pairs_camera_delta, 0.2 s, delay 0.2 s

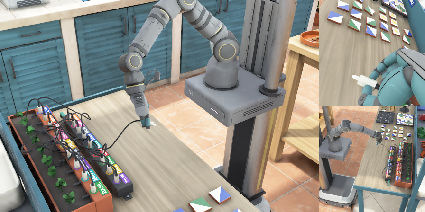R -37 65 1198, 18 74 65, 9 65 -76, 4, tips 15 26 90, 16 47 91, 5 37 53. Base. Camera 841, 0 -84 -54

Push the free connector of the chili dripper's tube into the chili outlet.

position x=-62 y=-35 z=-37 rotation rx=-1.5 ry=-9.0 rz=+18.5 grip=-4 thumb thumb_x=+0 thumb_y=+4 thumb_z=-3 index index_x=+1 index_y=-6 index_z=-4 middle middle_x=+0 middle_y=+0 middle_z=+0
